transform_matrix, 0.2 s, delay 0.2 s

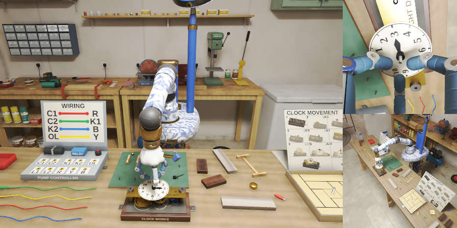R 666 -18 119, 1 0 -100, 72 -69 0, 24, tips 0 -20 133, 17 10 132, -17 10 132. Base. Camera 1315 72 651, -93 -3 -38, -3 100 0
matrix: 0.690 0.723 0.007 0.666 0.723 -0.690 0.005 -0.018 0.008 0.002 -1.000 0.119; gripper: 0.024; thumb: 0.000 -0.020 0.133; index: 0.017 0.010 0.132; middle: -0.017 0.010 0.132
base: 0.000 0.000 0.000

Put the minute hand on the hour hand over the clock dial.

matrix: 0.674 0.739 0.005 0.609 0.739 -0.674 -0.002 0.010 0.002 0.005 -1.000 0.141; gripper: 0.028; thumb: 0.000 -0.022 0.133; index: 0.019 0.011 0.132; middle: -0.019 0.011 0.132
